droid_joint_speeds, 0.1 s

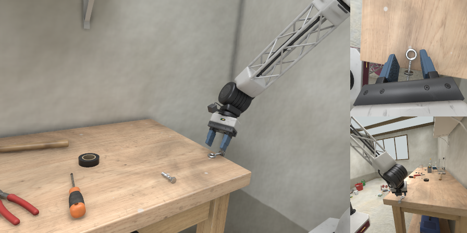R joints -15 -18 41 118 46 51 54, 473 227 926, -17 54 -82, 96 30 0, 46. Camera -131 893 1275, 76 -59 -28, -59 -80 8

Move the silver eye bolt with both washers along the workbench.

[-0.28, 0.09, -0.11, 0.01, -0.65, -0.31, 0.54, 0.51]
